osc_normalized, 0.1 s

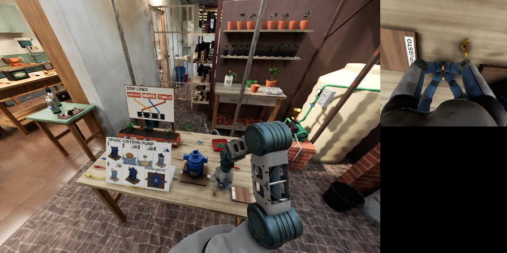R 373 -196 22, 0 1 -100, 94 35 0, 11, tips 0 -16 157, 14 0 157, 0 14 157, -16 0 157. Base. Camera 24 134 782, 77 -27 -58, -33 -94 0

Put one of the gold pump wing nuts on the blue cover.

[0.004, 0.003, 0.087, 0.000, 0.004, -0.057, 1.00, 0.000, 0.000, 0.000, 0.000, 0.000, 0.000, 0.000, 0.000, 0.000, 0.000, 0.000, 0.000, 0.000, 0.000, 0.000]
